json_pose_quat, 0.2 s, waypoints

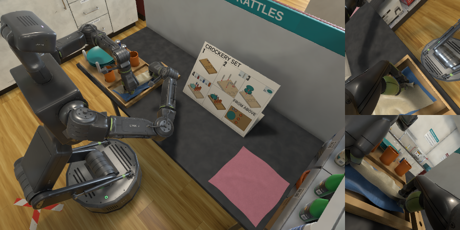R 522 8 841, 12 37 -92, 3 93 37, 0, tips 14 36 125, 25 50 126, 6 49 126, -10 43 56, -22 41 51. L 338 11 842, -4 41 -91, 2 91 41, 0, tips 14 -38 126, 25 -49 125, 7 -51 126, -10 -43 56, -22 -42 51. Base. Camera 18 -760 1753, 37 44 -82, 76 -65 0
{"right": {"position": [0.522, 0.008, 0.841], "rotation": [0.056, 0.026, 0.980, 0.188], "gripper": 0.000, "thumb": [0.014, 0.036, 0.125], "index": [0.025, 0.050, 0.126], "middle": [0.006, 0.049, 0.126], "ring": [-0.010, 0.043, 0.056], "little": [-0.022, 0.041, 0.051]}, "left": {"position": [0.338, 0.011, 0.842], "rotation": [0.022, -0.005, -0.977, -0.211], "gripper": 0.000, "thumb": [0.014, -0.038, 0.126], "index": [0.025, -0.049, 0.125], "middle": [0.007, -0.051, 0.126], "ring": [-0.010, -0.043, 0.056], "little": [-0.022, -0.042, 0.051]}, "base": [0.000, 0.000, 0.000]}

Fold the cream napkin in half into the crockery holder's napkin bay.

{"right": {"position": [0.520, 0.019, 0.855], "rotation": [0.064, 0.021, 0.984, 0.164], "gripper": 0.001, "thumb": [0.016, 0.050, 0.121], "index": [0.022, 0.043, 0.123], "middle": [0.006, 0.042, 0.123], "little": [-0.021, 0.041, 0.051]}, "left": {"position": [0.336, 0.018, 0.856], "rotation": [0.029, 0.001, -0.984, -0.177], "thumb": [0.016, -0.054, 0.121], "index": [0.022, -0.042, 0.123], "middle": [0.006, -0.045, 0.123]}, "base": [0.000, 0.001, 0.000]}
